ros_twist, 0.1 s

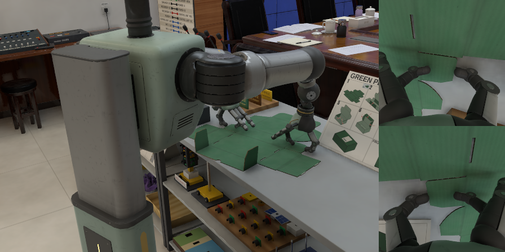R 674 -131 5, 1 13 -99, 8 99 14, 45, tips 0 -33 129, 23 103 129, 0 29 130, -23 103 129. L 702 204 5, -1 -15 -99, 9 99 -15, 44, tips 0 32 129, 23 -103 129, 0 -29 130, -23 -103 129. Base. Camera -689 -826 738, 68 62 -38, 65 -75 -7

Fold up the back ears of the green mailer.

right_twist: {linear: {x: -0.005, y: -0.016, z: 0.003}, angular: {x: 0.04, y: 0.06, z: 0.07}}
right_gripper: {position: 0.041}
right_thumb: {thumb_x: 0.000, thumb_y: 0.010, thumb_z: 0.000}
right_index: {index_x: 0.000, index_y: 0.000, index_z: 0.000}
right_middle: {middle_x: 0.000, middle_y: 0.000, middle_z: 0.000}
right_ring: {ring_x: 0.000, ring_y: 0.000, ring_z: 0.000}
left_twist: {linear: {x: -0.025, y: -0.016, z: -0.002}, angular: {x: 0.00, y: 0.00, z: 0.00}}
left_gripper: {position: 0.042}
left_thumb: {thumb_x: 0.000, thumb_y: 0.000, thumb_z: 0.000}
left_index: {index_x: 0.000, index_y: 0.000, index_z: 0.000}
left_middle: {middle_x: 0.000, middle_y: 0.000, middle_z: 0.000}
left_ring: {ring_x: 0.000, ring_y: 0.000, ring_z: 0.000}
cmd_vel: {linear: {x: 0.000, y: 0.000}, angular: {z: 0.00}}
